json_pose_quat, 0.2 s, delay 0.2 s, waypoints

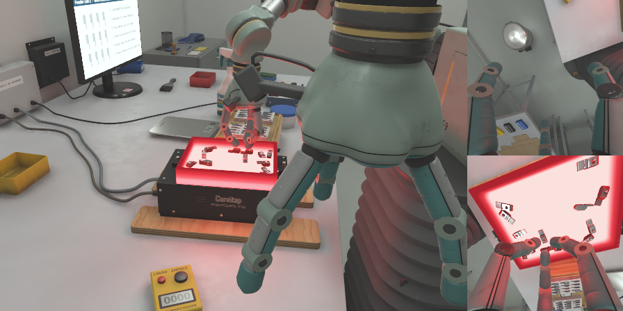R 484 -151 169, 0 0 -100, 64 -77 0, 19, tips 0 -17 146, 15 9 147, -15 9 147. L 398 390 326, 0 0 -100, 0 -100 0, 142, tips 0 82 147, 71 -41 147, -71 -41 147. Base. Camera 477 626 517, 4 -89 -45, -100 -5 2
{"right": {"position": [0.484, -0.151, 0.169], "rotation": [0.002, 0.940, 0.342, -0.002], "gripper": 0.019, "thumb": [0.000, -0.017, 0.146], "index": [0.015, 0.009, 0.147], "middle": [-0.015, 0.009, 0.147]}, "left": {"position": [0.398, 0.390, 0.326], "rotation": [0.000, 1.000, 0.000, -0.001], "gripper": 0.142, "thumb": [0.000, 0.082, 0.147], "index": [0.071, -0.041, 0.147], "middle": [-0.071, -0.041, 0.147]}, "base": [0.000, 0.000, 0.000]}

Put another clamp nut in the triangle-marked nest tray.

{"right": {"position": [0.526, -0.133, 0.172], "rotation": [0.002, 0.998, -0.069, -0.001]}, "left": {"position": [0.399, 0.390, 0.326]}, "base": [0.001, 0.001, -0.001]}
